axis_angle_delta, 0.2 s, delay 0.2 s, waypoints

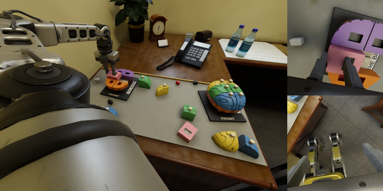R 299 -164 1103, 0 0 -100, 0 -100 0, 110. L 270 634 845, 0 0 -100, 59 -81 0, 32. Base. Head 54 45. Camera 88 66 1231, 41 58 -71, 81 -58 0

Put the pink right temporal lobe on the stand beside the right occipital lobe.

right position: 0.0 0.1 0.0
left position: 0.0 0.0 -1.0; rotation: -0.06 -0.12 -0.99 0.6; gripper: 0.1
base: -0.1 0.0 0.0
